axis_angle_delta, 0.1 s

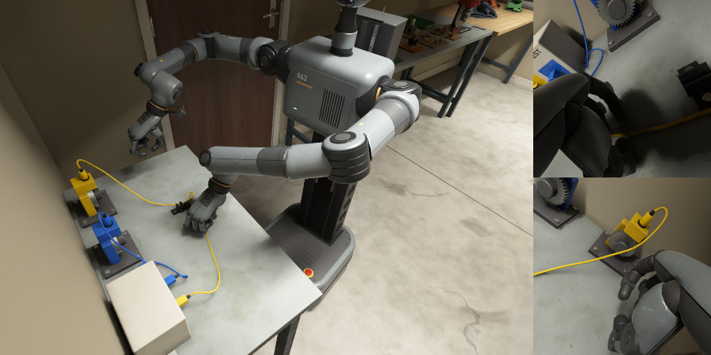R 516 -360 115, 0 -1 -100, 97 -23 0, 9, tips 17 29 108, 26 64 109, 6 44 75, -13 41 67. L 541 -84 4, 1 1 -100, -100 -3 -1, 9, tips 17 -29 107, 26 -64 109, 6 -44 75, -13 -40 67. Base. Camera 881 416 769, -57 -45 -69, -65 75 5

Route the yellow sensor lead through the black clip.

right position: 0.0 0.0 0.0; thumb: 0.0 -0.1 0.0; index: 0.0 0.0 0.0; middle: 0.0 0.0 0.0; ring: 0.0 -0.1 0.0
left position: 0.0 0.0 0.0; gripper: 0.9; thumb: 0.0 0.0 0.0; index: -0.1 0.0 0.0; middle: 0.0 0.0 0.0; ring: 0.0 0.0 0.0
base: 0.0 0.0 0.0
